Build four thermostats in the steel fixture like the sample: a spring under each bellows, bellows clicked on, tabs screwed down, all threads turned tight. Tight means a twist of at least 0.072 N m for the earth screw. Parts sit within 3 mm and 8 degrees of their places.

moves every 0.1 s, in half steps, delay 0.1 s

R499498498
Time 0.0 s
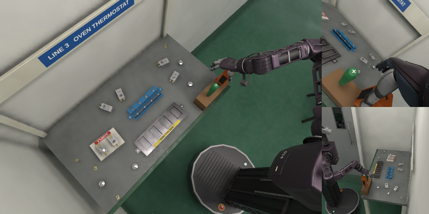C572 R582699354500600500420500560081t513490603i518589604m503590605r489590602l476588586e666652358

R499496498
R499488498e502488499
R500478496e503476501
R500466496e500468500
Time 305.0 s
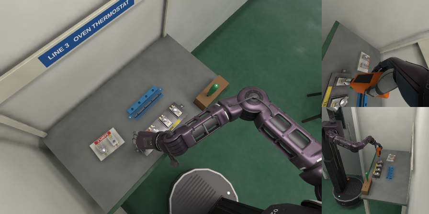C572 R499695279500594535402506483036t514512607i520561606m502561604r489561604l477579590e580642299

R504494498500474500500e510480511
R503492496499482498500
R501490497499486498500t498534492
R500490496500488500500r500492498
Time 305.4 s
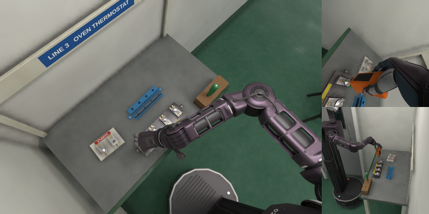C572 R499694279493594535407507464036t518513607i520562606m502560604r489559603l476579590e583639301

R501490497500490500500t497534492r500491498
R501492497500492500500
Rt496534492
hold
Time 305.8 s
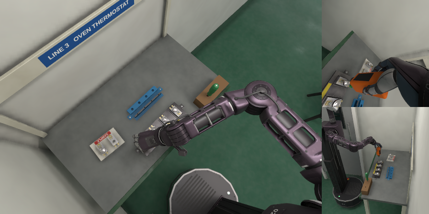C572 R499693279491594534410507457036t518513607i520562606m502560604r488559604l476579590e583637301

hold
R511480510502514499500
R526466527502528499500
R540466547502546499500
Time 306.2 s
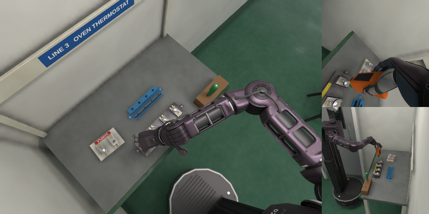C572 R500693279491594534410507457036t518513607i520562606m502560604r488559604l476579590e584637302

R548480555502554499500
R540494547502550499500
R527504534502536499500
R515512517502520499500
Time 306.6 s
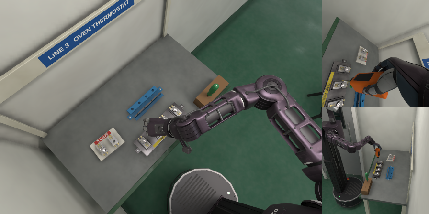C572 R509688290504593536401508491036t518513607i520562606m502560604r488559604l476579590e590636305

R507512506500510500500
R504510498
R501504497
hold
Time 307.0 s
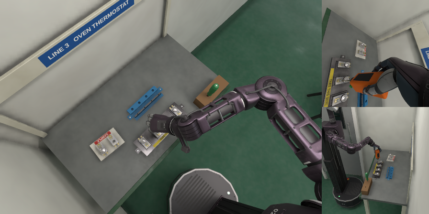C572 R511690293508593535400508501036t518513607i520562606m502560604r488559604l476579590e592637305

R500500496
hold
hold
hold
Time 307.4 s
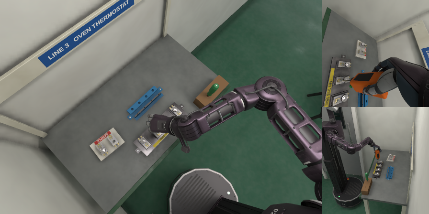C572 R511691293508593535400508501036t518513607i520562606m502560604r488559604l476579590e592638305

R500502496
R500506496
R501508497
R501506497
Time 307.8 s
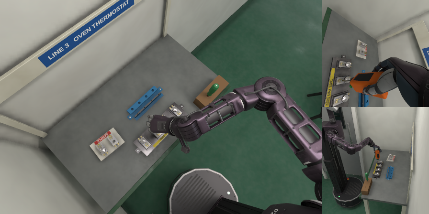C572 R511692293508593535400508501036t518513607i520562606m502560604r488559604l476579590e592638305

R501508497
R500508496
R500510496
R501514497
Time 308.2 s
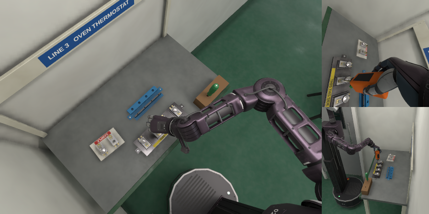C572 R511694293507593535400508501036t517513607i520562606m502560604r488559604l476579590e592639305

hold
R500516500
hold
hold
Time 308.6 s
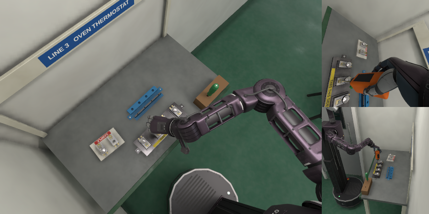C572 R511694293507593535400507501036t516512607i520561606m502560604r488559604l476579590e592640305

hold
R502516499
hold
hold
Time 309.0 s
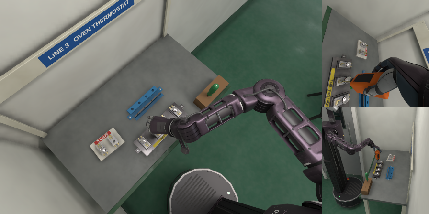C572 R511694292507593536400507501036t515512607i520561605m502560604r488559604l476579590e591640305

R503516501
hold
R503516501
hold
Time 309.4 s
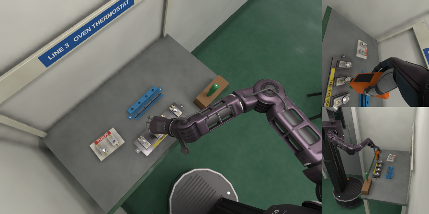C572 R511695293507593536400507501036t515512607i520561605m502560604r488559604l476579590e592640305

R502516499
hold
R502516499
hold
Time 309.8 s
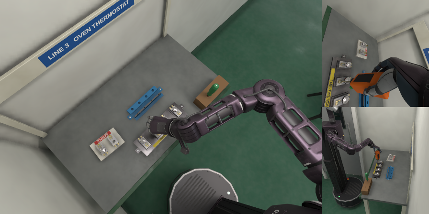C572 R511695293507593536400507501036t515512607i520561605m502560604r488559604l476579590e592641305

R503518501
hold
hold
hold
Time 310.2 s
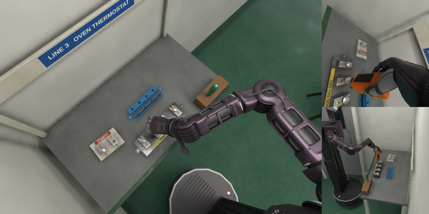C572 R511695293506593536400507501036t515512607i520561605m502560604r488559604l476579590e592641305

hold
hold
hold
hold
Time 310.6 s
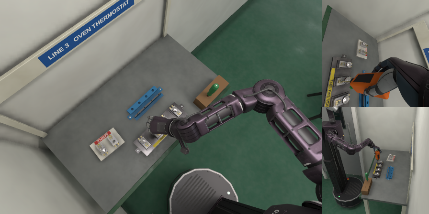C572 R511695293507593536400507501036t515512607i520561605m502560604r488559604l476579590e592641305

hold
hold
hold
hold
